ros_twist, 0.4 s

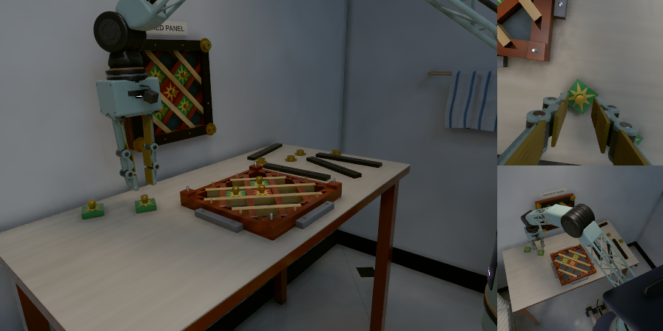R 843 437 84, -1 -1 -100, 0 100 -1, 38. Base. Camera 92 876 359, 64 -71 -29, -75 -66 -3

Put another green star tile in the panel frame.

twist: {linear: {x: -0.003, y: -0.001, z: -0.050}, angular: {x: 0.00, y: 0.00, z: 0.00}}
gripper: {position: 0.038}
cmd_vel: {linear: {x: 0.000, y: 0.000}, angular: {z: 0.000}}
